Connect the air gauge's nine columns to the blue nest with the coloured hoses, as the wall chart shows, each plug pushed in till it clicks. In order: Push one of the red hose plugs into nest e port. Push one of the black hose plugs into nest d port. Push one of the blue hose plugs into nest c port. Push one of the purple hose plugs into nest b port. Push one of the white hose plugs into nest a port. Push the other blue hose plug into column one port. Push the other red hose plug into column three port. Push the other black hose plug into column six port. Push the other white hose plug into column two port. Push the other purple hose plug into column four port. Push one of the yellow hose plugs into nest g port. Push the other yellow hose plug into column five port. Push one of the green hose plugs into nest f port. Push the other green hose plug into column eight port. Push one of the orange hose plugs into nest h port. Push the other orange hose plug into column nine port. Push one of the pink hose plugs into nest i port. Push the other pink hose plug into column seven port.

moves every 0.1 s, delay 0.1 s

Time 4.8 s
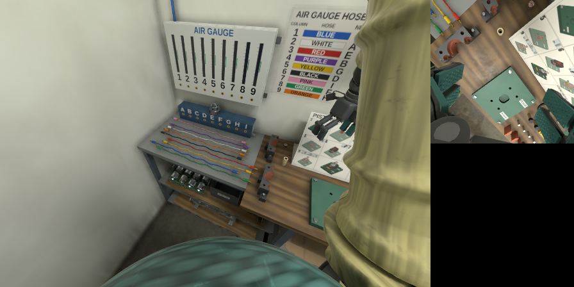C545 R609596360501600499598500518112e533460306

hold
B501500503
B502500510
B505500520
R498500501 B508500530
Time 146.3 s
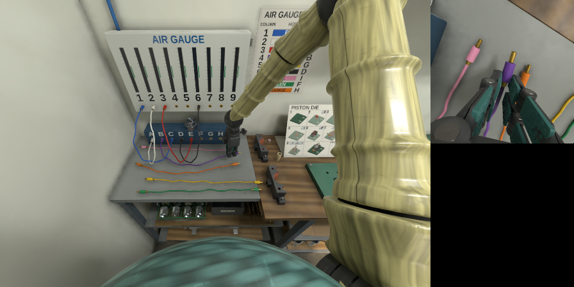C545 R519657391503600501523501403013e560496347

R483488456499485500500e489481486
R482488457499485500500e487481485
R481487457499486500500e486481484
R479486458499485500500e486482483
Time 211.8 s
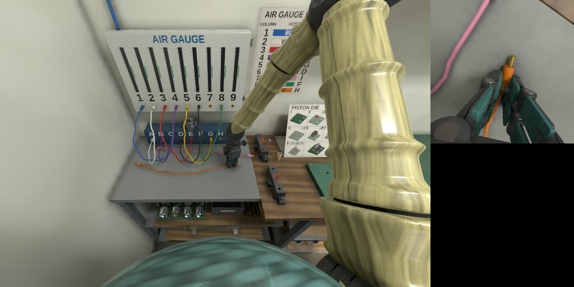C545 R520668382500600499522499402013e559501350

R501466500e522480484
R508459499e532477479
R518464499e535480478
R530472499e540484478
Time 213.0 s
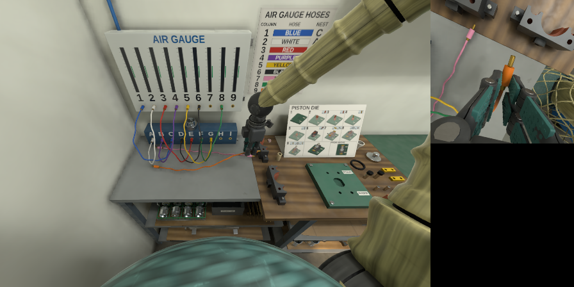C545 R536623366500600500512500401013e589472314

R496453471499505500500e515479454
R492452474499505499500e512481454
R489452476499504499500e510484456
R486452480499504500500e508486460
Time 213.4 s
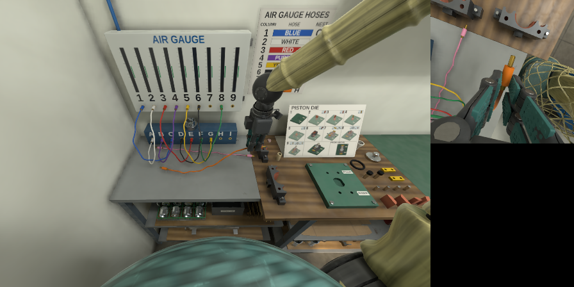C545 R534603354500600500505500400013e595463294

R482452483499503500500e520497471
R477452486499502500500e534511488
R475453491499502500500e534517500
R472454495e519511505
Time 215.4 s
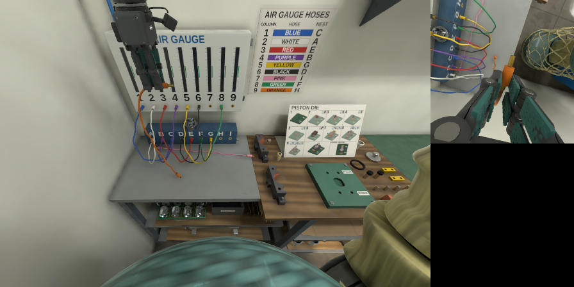C545 R452541354501600499500499400013e554453293

R450501502e458506509
R450501502e454506503
R450501502
R451500502
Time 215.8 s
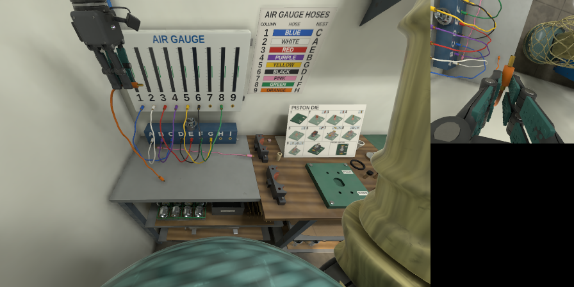C545 R431541356501600499500499400013e534456297

R453501502
R465501502e471509506
R478501501e484507505
R491500500
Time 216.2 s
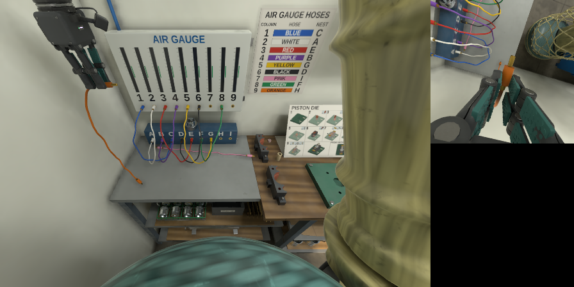C545 R414541357501600500500500400013e518460299

hold
R500499499
hold
hold
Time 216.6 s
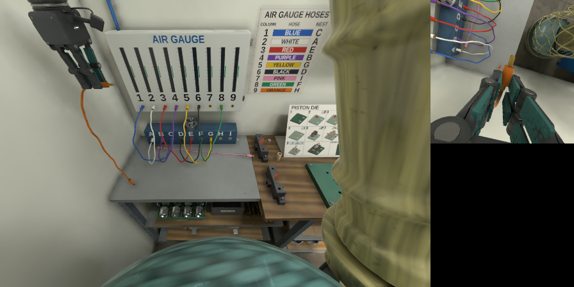C545 R412541357500600500500500400013e515461299

hold
hold
R523500500
R546501500e540487495
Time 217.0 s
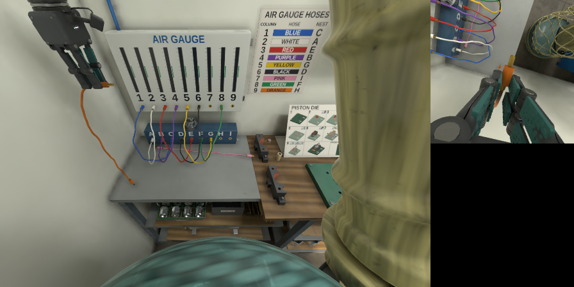C545 R413541357500600500500500400013e515461299

R558500500e550487495
R559502501e548490495
R555507501e546492494
R551512500e543494495
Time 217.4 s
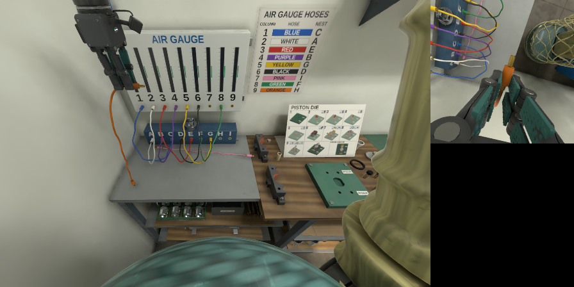C545 R436542357499600500500500400013e534455296

R552516500e541496495
R553518501e540498496
R551521501e538500496
R548525500e535501497
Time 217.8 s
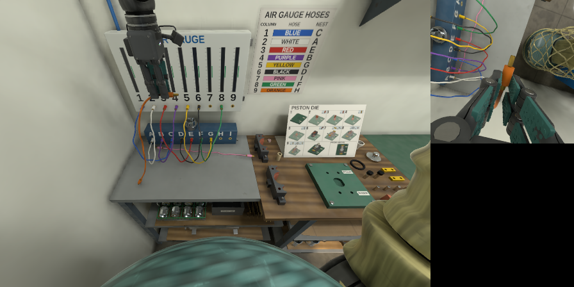C545 R459550357499600500500500400013e553454294

R546529500e533503498
R545530500e531504500
R543533500e528505501
R541536500e524505503
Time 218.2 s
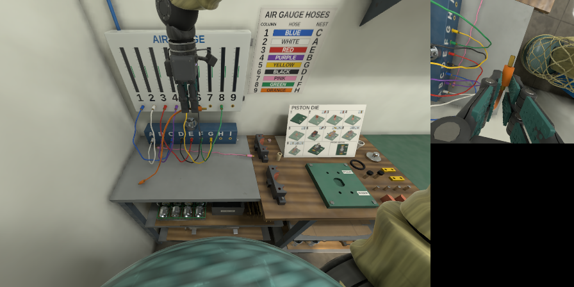C545 R479563356500600500500500400013e568455293

R538538501e521506505
R537538503501498500500e520508507
R534536509502492500500e520511511
R530532515503486500500e520514515
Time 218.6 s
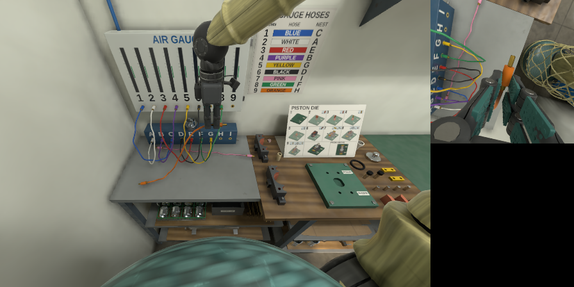C545 R496579357500600500503500400013e578458296

R522525518504483500500e519514516
R516519519504482500500e518514516
R513514520505482501500e519515515
R513514520504482501500e520516514
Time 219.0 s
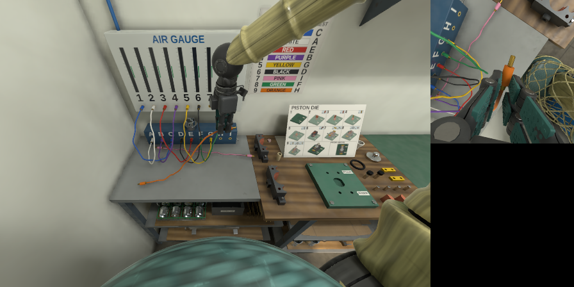C545 R505590364498600505528505404013e587464302

R513514520504482502500e521517514
R512514520504482502500e523519514
R511514519504482502500e524520514
R511515519504482502500e524522514
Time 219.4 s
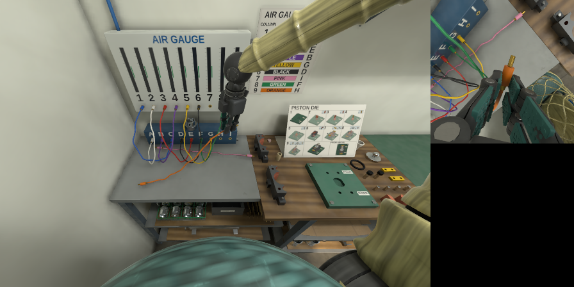C545 R511596373494599509552511415013e596472309

R511516520504482502500e524524514
R510517520503482503500
R509519519503482503500
R508521519503482503500
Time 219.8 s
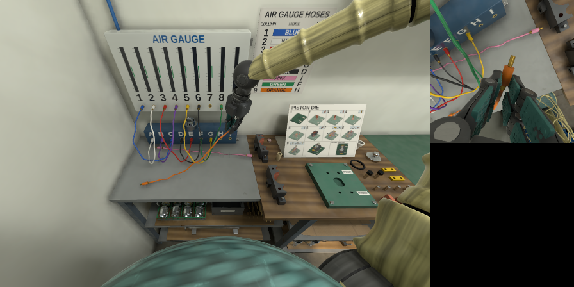C545 R515603381487599511572517433013e607482315

R506523518503482503500
R504525518502482503500e519534519
R501529519502482504500e517537522
R499532519502482504500e513537523
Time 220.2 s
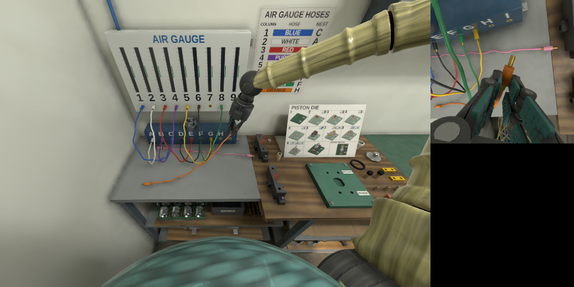C545 R518614390480597510587522456013e615495323

R495537517502482504500e507537524
R491542516502483504500e501540527
R489544516501484504500
R488544515501484504500
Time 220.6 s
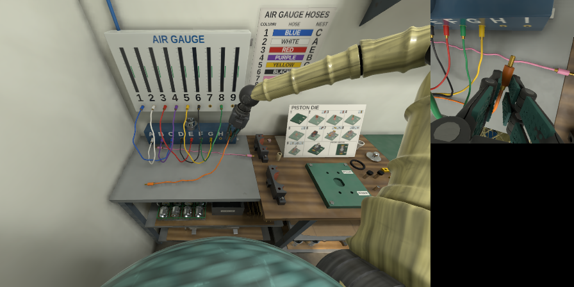C545 R516631397472596505594528480013e618512334

R487543515501486504500
R487540515501490503500e490535523
R487536515500494502500
R488532515500497501500
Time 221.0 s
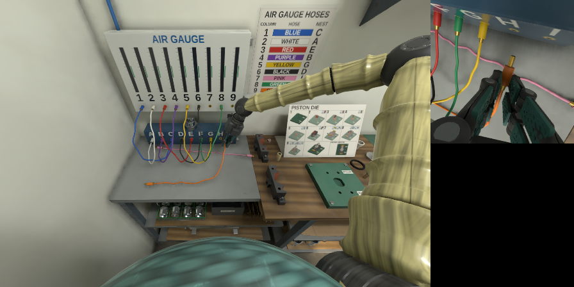C545 R511649404468595500595532498013e614527345

R491523512
R493515508
R496506504
hold
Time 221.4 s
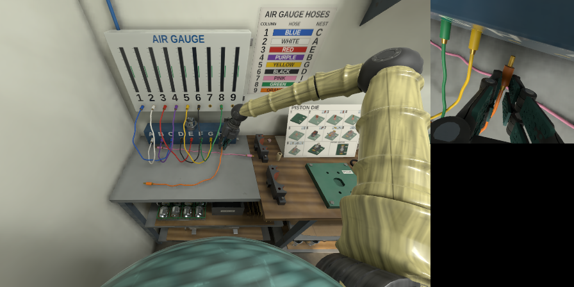C545 R508658408467594500594533500013e608535351

hold
hold
hold
R499500499
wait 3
R497499504
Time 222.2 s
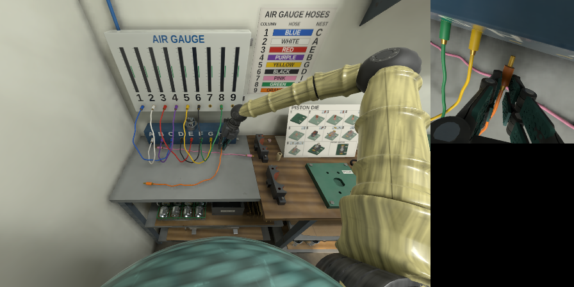C545 R508658408467594500594533500013e608535352

R496498507e498505503
R497499508
R499500508
R500501507
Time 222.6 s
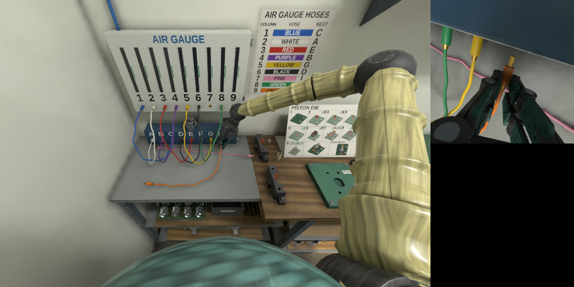C545 R507658411467594500594533500013e607537353

R499502506
R499501506
R499500505
R499500505
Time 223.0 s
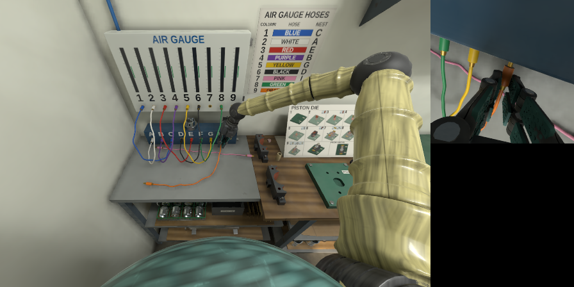C545 R507659413467594500594533500013e606538354

hold
hold
R500499506
R500499511
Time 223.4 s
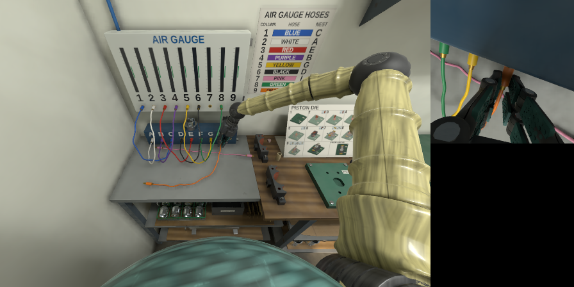C545 R507659414467594500594533499013e606538354

R500499513
R499498513
hold
hold
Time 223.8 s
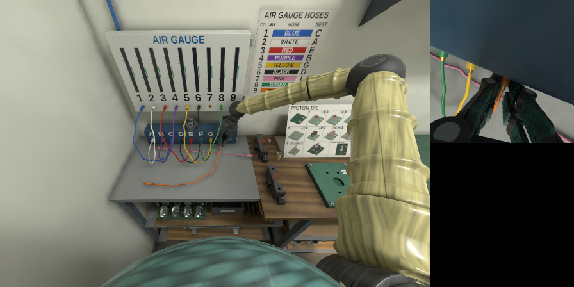C545 R507659417467595497595533499013e605540355

R500499505
R500499503
R500499502
hold
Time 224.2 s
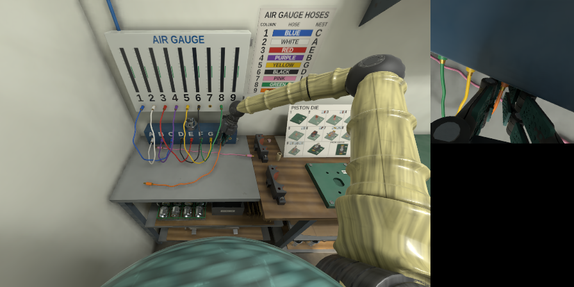C545 R507659417467594498594533499013e605539355

hold
R499498500
R499498498502500500514
hold
R500498498
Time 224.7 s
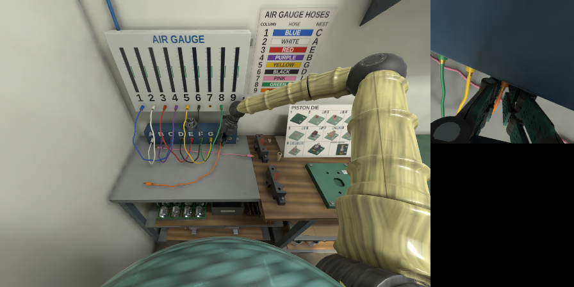C545 R507659417467594499595533500013e605538354

hold
hold
hold
hold
